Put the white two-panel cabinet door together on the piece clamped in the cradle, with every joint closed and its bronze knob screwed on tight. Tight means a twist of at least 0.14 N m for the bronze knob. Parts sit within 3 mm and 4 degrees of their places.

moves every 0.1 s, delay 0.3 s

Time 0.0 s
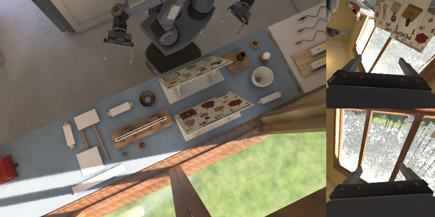C582 R442761345496507400593537499110e516731421 L588792402447507415579542455110e590733499

hold
R500497500 L500497500e500497500
R500490500e500490500 L500490500e500490500
R499481501e500482500 L499481500e500482501
R499477501e500479500 L499477501e499478501
R499478500e500478500 L500478501e499478500
R500482500e499480500 L499482500e502480498
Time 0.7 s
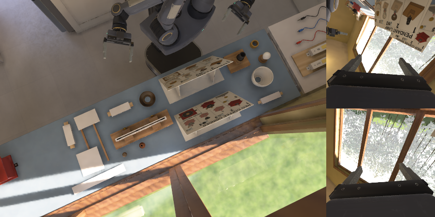C582 R442756345496507400593537499110e516727421 L588788402447507415579542454110e590729499

R500490500e499487500 L500490500e502488498
hold
hold
hold
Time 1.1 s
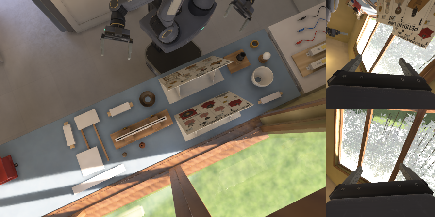C582 R442749345496507400593537499110e516719421 L588781402447507415579542455110e590721498

L499499500
L500499500500500500460
R497504499503499501500 L508504500504497501460
R494511497507498503500 L520512500510493503460
R491519494512496505500 L535522500516487505460
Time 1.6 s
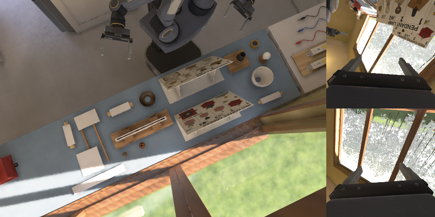C582 R442749345496507400593537499110e516719421 L588781402447507415579542455110e590721499

R490525492515495507500 L547529500521481507468
R488528491517494508500 L553532501523478509500
R486531491519493508500 L557534502523475509500
R485533491520492508500e476496479 L557534502521474509500
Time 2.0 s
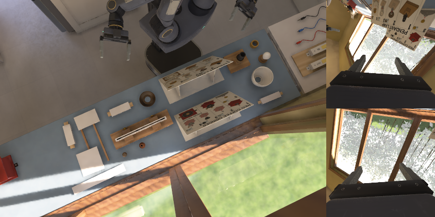C582 R440755343500519402590542508110e510718418 L599788402459519411581553474072e590721499

R485534490521491509500 L559535502520471509500
R485533491520490508500 L558534503518471508500
R485533492520489507500 L558533504516470507500
R485532492519489507500 L557532504514469506500
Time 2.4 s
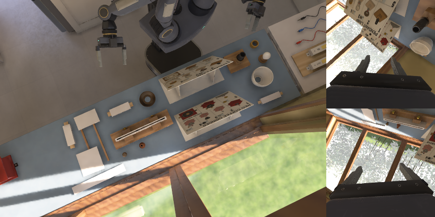C582 R434769339506546412582547531110e500716409 L624802403487544411572565522061e594721495

R486530493518489506500 L556532505512467506500
R489525494516490505500 L551529505509470504500
R492518496511493504500 L540521504506476502500
R493514498509494503500 L535518504505479502500
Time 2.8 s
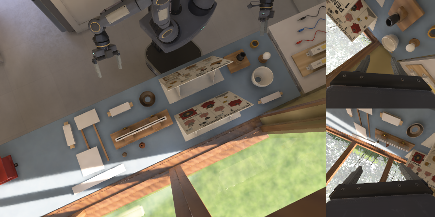C582 R428783335513571431570543557110e487717402 L649817405519564425544562564061e602723487

R493512498508495502500 L530516504504482501500e508505474
R494511498507495502500 L524514504503485501500
R495508498505497501500 L516508502502489500500
R498503500502499500500 L508501501
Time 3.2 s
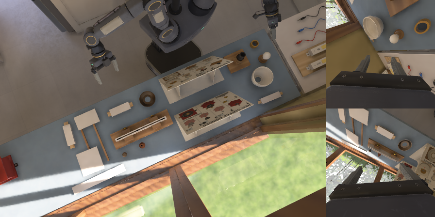C582 R424791333516582446560536571110e480718398 L666827407539571442515557580061e609727478

hold
hold
hold
L499499501
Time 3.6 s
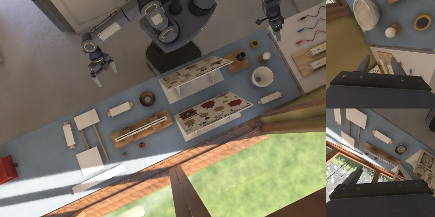C582 R423794332517586451557532576110e478719396 L672830407546573449505556583061e608727471

hold
R499499502
hold
hold
hold
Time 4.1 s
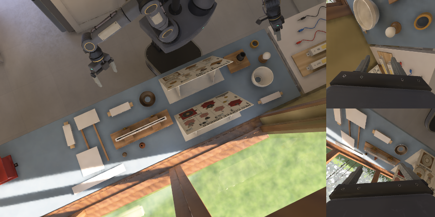C582 R423794332517586451557532576110e478719396 L672830407546573449505555583061e608727471

B503497495
B511488481
B521477464
R499502496 B530467450
B536460439
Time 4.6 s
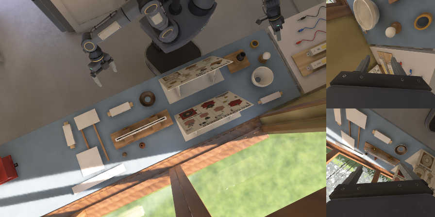C582 R421793333516585451558532575110e476719394 L671830405545572448506556583061e608727466

B537459436
B535460438
B530467449
B523475461
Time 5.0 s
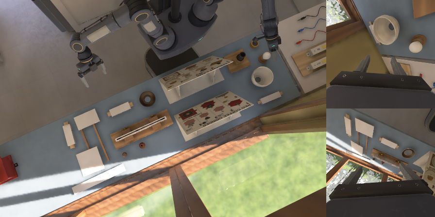C582 R401794330508586449569532565110e464719382 L659830362536573442519556581061e606727430

L501499503500500500500 B513486478
hold
hold
hold
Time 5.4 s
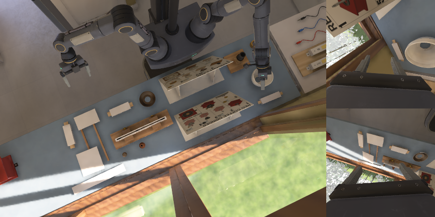C582 R382794330502586448577532555110e454719374 L642830326528573438530555578061e600727406

hold
hold
hold
hold
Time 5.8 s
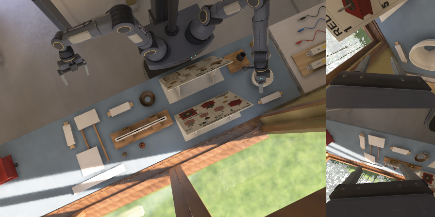C582 R382794331501585448577532555110e454719374 L642830326528573437530555578061e600727406

L510509500505495500500
L521520499511488501500
L534532497516481501500
L542539497519477500500
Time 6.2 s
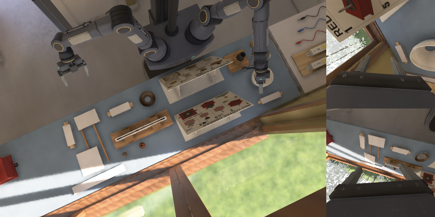C582 R382794330501586448577532555110e454719374 L642830326528573438530555578061e601727404

L544542497521475499500
L545542497522473497500
L543540497521474496500
L540537498519476495500
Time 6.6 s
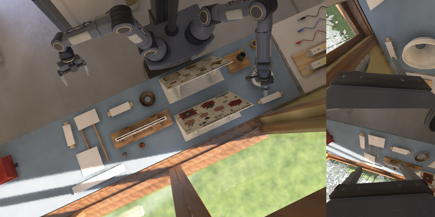C582 R382794330501586448577532555110e454719374 L657845324541586468504533594061e609740388

L531528499515481495500
L520518500510487495500
L510508500
L503502501501498499500
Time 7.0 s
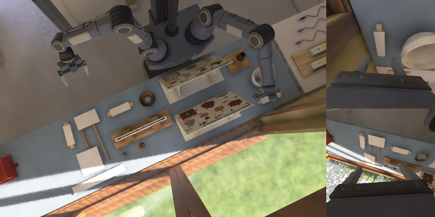C582 R382794330501586448577532555110e454719374 L675861323549587511470505595061e614765368

hold
hold
L503510500
L505522500500501499500
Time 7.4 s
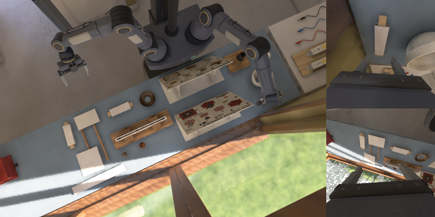C582 R382794330501586448577532555110e454719374 L678865323550584521461500592061e614771365

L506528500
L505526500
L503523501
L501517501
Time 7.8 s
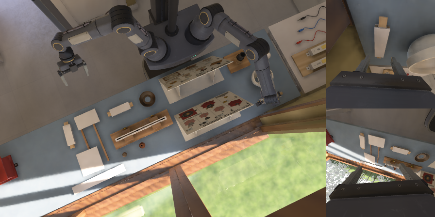C582 R382794330501586448577532555110e454719374 L680871323550584521462500593061e615777363

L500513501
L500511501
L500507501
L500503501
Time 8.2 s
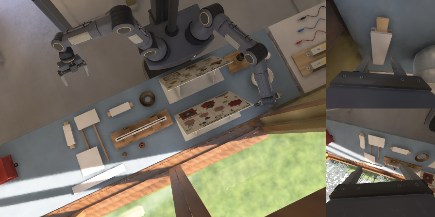C582 R382794330501586448577532555110e454719374 L681880323551584521462500593061e616784362

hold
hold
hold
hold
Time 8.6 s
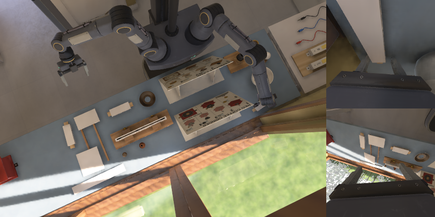C582 R382794330501586448577532555110e454719374 L681883323551584521462500593061e616785362

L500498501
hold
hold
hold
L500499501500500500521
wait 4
